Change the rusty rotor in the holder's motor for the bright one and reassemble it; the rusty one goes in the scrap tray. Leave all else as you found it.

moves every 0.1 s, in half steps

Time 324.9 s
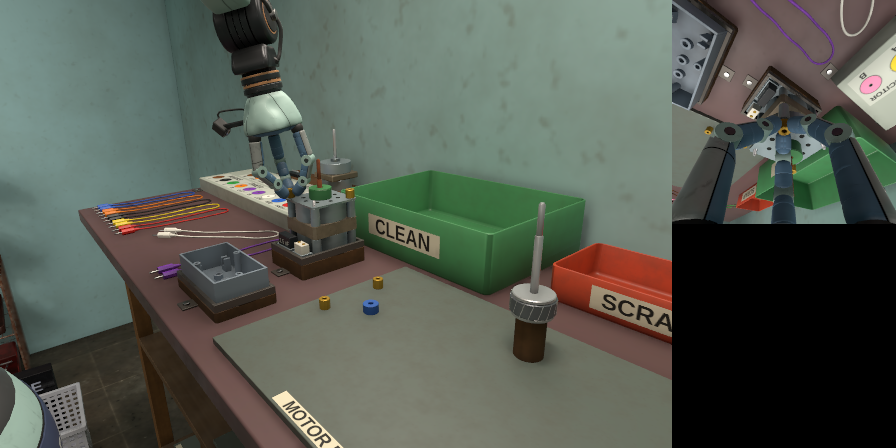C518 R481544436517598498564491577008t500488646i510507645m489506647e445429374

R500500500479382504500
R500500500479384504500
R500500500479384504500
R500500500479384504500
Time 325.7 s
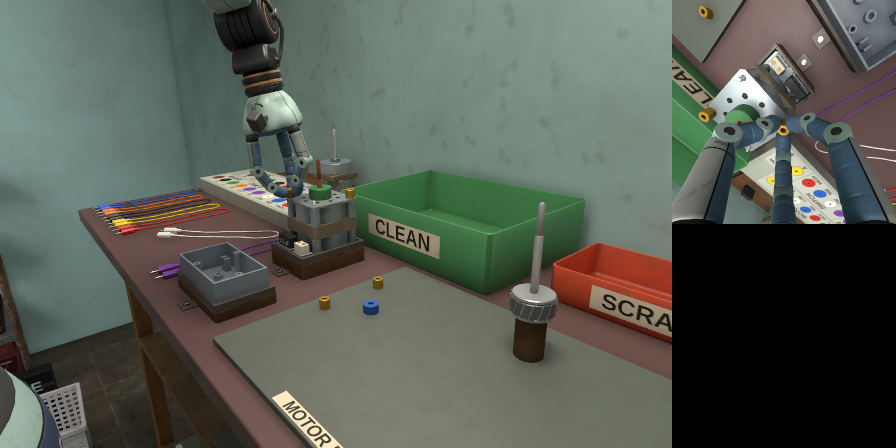C518 R481544436517599497414516548008t500487646i511505645m489505647e445429374

R500500500479382504500
R500500500479384504500
R500500500480384502500
R500502500480384502500
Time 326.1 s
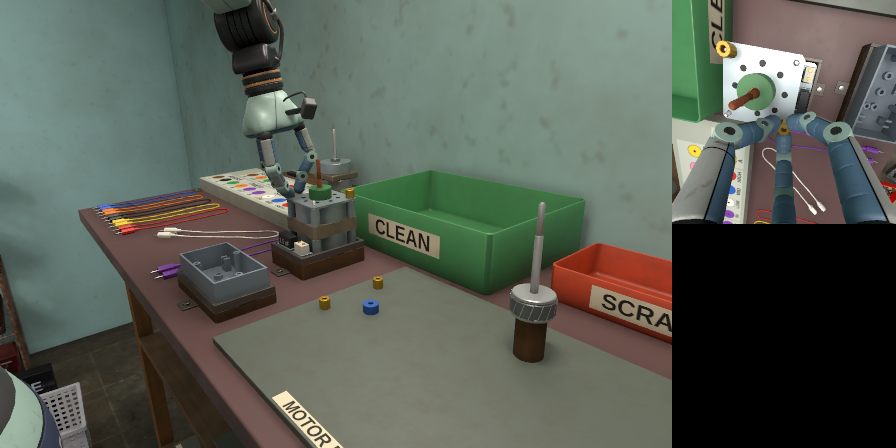C518 R481544436517598497409515462009t500487646i512505646m490506646e445429374

R500502500479382504500t499510495i491496495m513494493
R500500500481390505500t499508496i493497496m510495495
R500502500484412502500t500503499i497499499m503498499
R500502500489452495500t500499500i501500500m499500500
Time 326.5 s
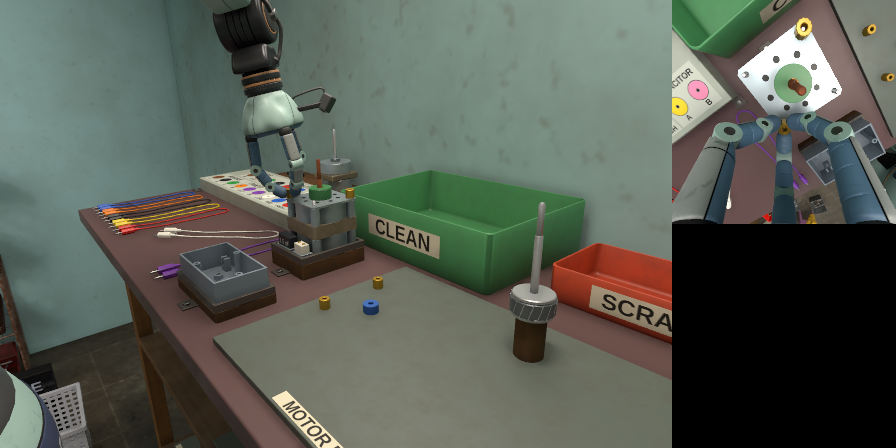C518 R481544436518598497456505410010t500487646i513505646m490506646e445429374

R497502501504520486500t500496500i502501500m497502500
R497502501517580481500t500495500i504502500m496503500
R497500501524608484500t500492500i506505500m493504500
R500500500528614490500t500495500
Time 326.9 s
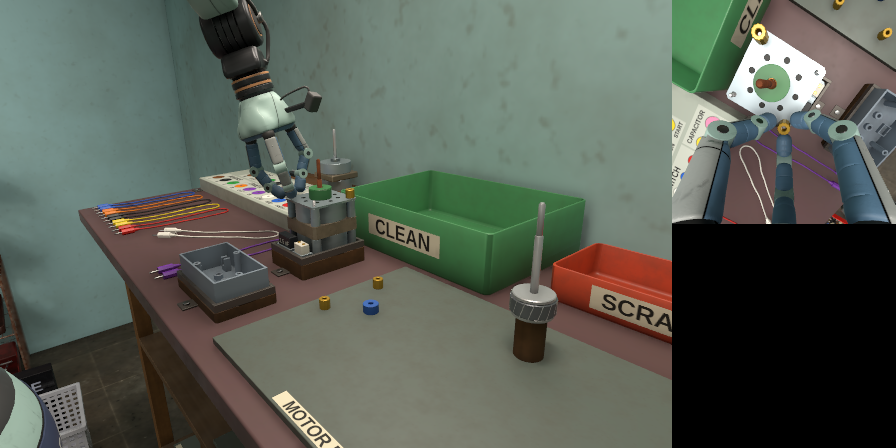C518 R481544436526596495416520450021t500481647i517508646m485509646e443429375

R500500500532616492500i502503500
R500500500531614494500
R500500500533614495500
R502500501533614495500
